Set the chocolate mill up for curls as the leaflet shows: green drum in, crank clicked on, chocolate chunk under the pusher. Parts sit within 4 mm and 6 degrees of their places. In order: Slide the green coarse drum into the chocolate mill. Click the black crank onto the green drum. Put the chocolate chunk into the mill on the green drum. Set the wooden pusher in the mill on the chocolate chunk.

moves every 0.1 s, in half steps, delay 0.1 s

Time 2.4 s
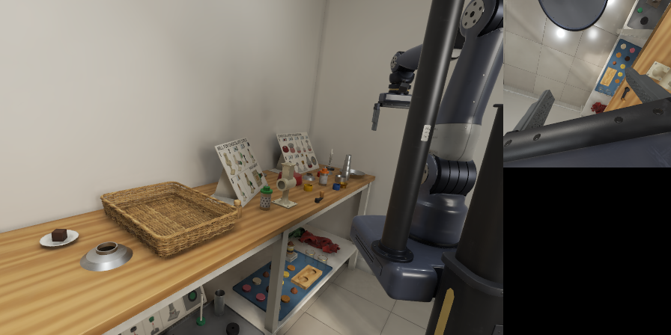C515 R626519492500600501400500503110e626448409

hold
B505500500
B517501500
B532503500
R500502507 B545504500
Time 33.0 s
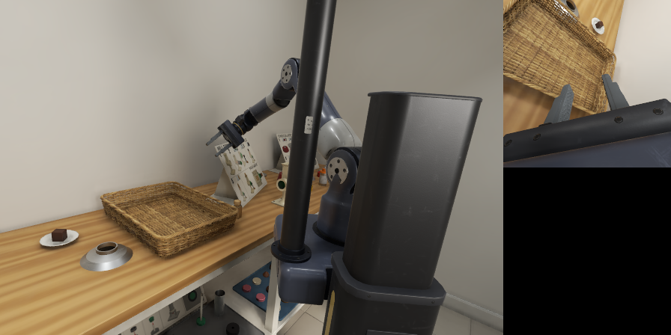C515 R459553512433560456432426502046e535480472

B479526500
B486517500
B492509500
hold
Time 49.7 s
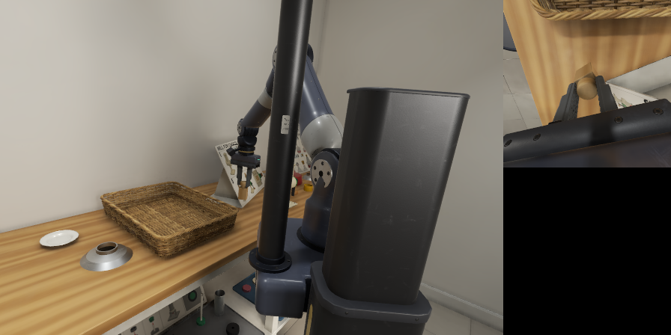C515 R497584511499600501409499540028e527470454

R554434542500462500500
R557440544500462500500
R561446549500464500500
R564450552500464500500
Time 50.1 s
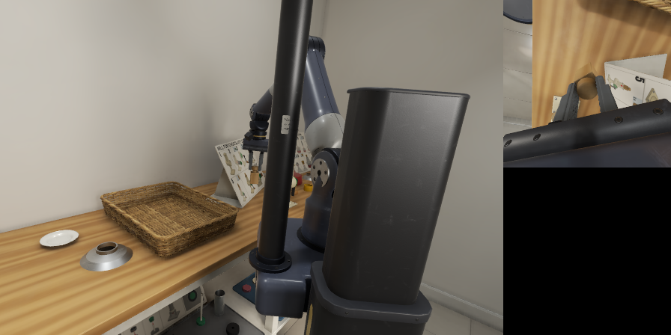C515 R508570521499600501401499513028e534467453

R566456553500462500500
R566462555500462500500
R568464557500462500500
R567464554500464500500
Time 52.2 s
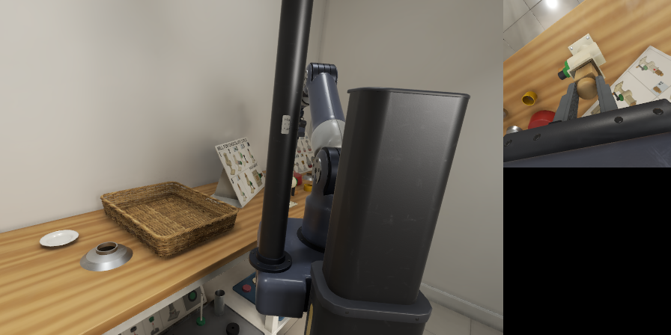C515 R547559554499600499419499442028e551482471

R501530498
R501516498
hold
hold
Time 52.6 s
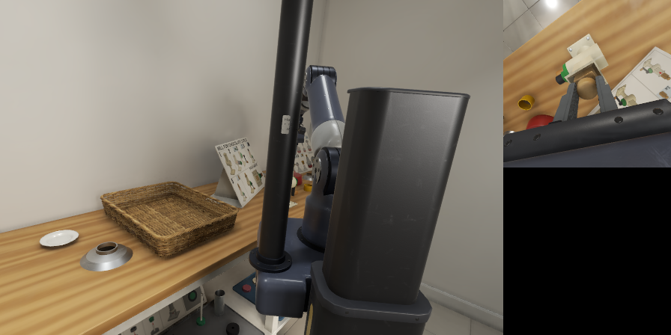C515 R547565554499600499419499442028e551484473

R501502498500500500514
hold
hold
hold
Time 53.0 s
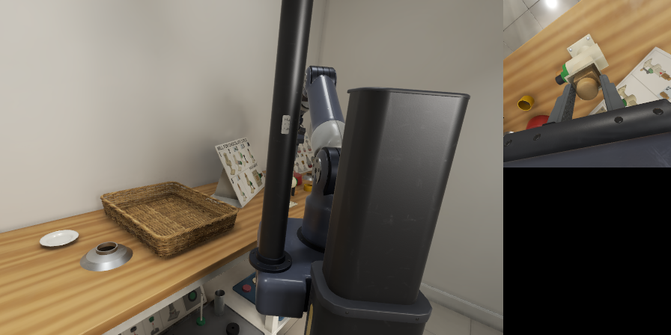C515 R547566554499600499419499442042e551484473

hold
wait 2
R502484497500500500528
R502468497
R505444493
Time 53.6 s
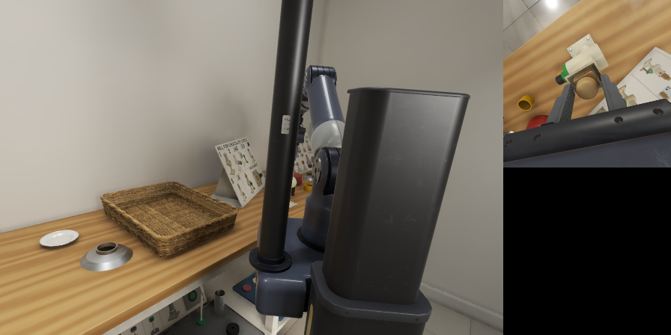C515 R547565554499600499419499442042e551484472

R510428490
R524426480
R534436472
R532454471
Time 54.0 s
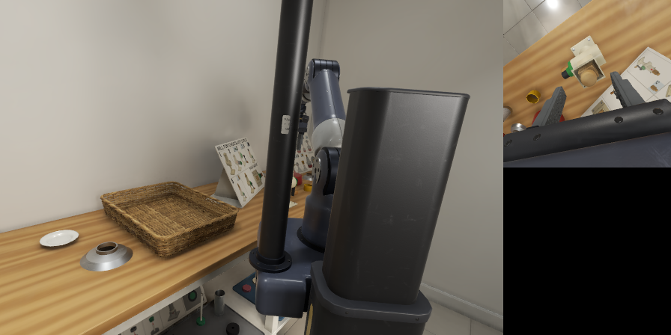C515 R549551551499600499419499442070e552479468

R523474477
hold
R503496495
hold
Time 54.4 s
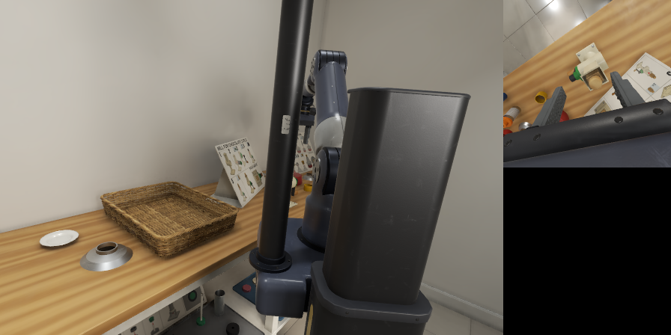C515 R554545547499600499419499442070e554474464

hold
hold
hold
hold
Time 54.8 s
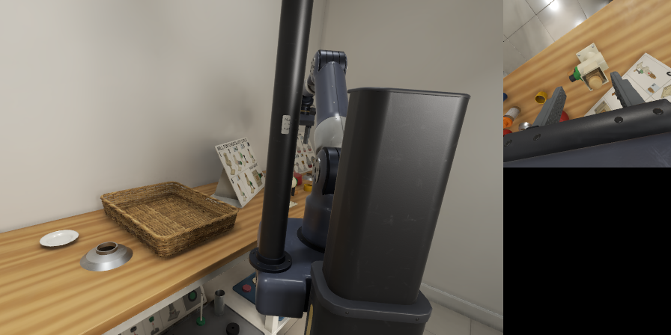C515 R554545547499600499419499442070e554474464

hold
hold
hold
hold
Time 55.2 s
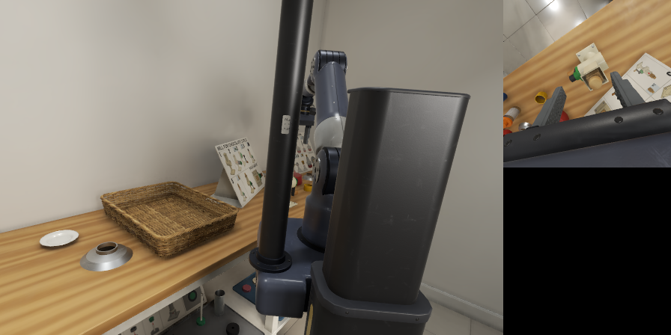C515 R554545547499600499419499442070e554474464

done
